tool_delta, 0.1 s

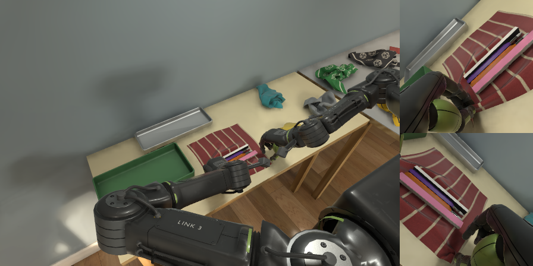R 233 695 529, -1 100 1, -60 -1 80, 13, tips 15 27 125, 16 66 125, 6 44 74, -10 40 66, -22 39 59. L 55 711 434, 0 100 1, 38 1 -93, 0, tips 21 -49 121, 22 -60 126, 6 -44 120, -11 -43 56, -22 -41 51. Base. Camera 1515, -2 74 68, 100 2 0

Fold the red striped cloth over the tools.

R500500503500500500499t500500500i500500500m501500500r500500500l500500500 L500500500t499475485i498522491m498505496r500500500l501500500 B500500500
